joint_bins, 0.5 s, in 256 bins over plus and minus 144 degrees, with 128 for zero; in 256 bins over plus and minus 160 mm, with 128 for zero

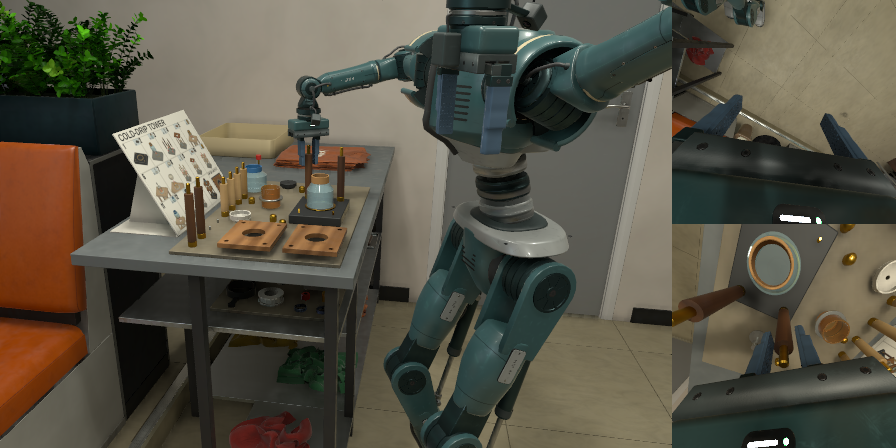R joints 92 104 -104 107 -94 78 -102, 290 -537 154, 0 0 -100, 96 27 0, 31. L joints 25 118 -6 115 123 -98 20, 290 420 413, 0 0 -100, 0 100 0, 110. Torso joints 456. Base. Camera 603 1025 534, -23 -91 -34, -97 24 2

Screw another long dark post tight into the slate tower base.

129 128 127 128 128 128 89 27 128 128 128 128 128 128 128 255 128 128 128 128
